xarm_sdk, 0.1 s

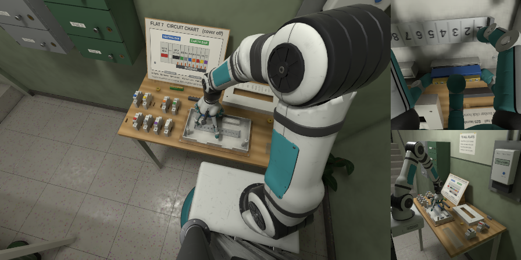R 428 239 53, 1 3 -100, 85 53 3, 109, tips 0 -118 127, 55 -18 149, 28 39 147, 13 -17 93, -50 -7 146. Base. Camera 3 202 760, 43 10 -90, 23 -97 0
arm.set_servo_cartesian([428.1, 238.9, 53.1, 178.4, -1.0, 122.1])
arm.set_gripper_position(583)
arm.move_thumb(0.0, -118.3, 127.2)
arm.move_index(55.3, -17.8, 149.3)
arm.move_middle(28.0, 38.6, 147.2)
arm.move_ring(12.5, -16.6, 93.0)
arm.move_little(-50.2, -6.7, 146.4)
base.move(0.0, 0.0, 0.0)

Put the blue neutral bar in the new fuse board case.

arm.set_servo_cartesian([428.7, 239.0, 52.8, 178.3, -1.3, 122.2])
arm.set_gripper_position(504)
arm.move_thumb(0.0, -118.3, 127.5)
arm.move_index(55.0, -17.6, 149.3)
arm.move_middle(11.5, 25.7, 142.2)
arm.move_ring(12.6, -16.6, 92.7)
arm.move_little(-33.8, 2.1, 141.9)
base.move(0.1, 0.0, 0.0)
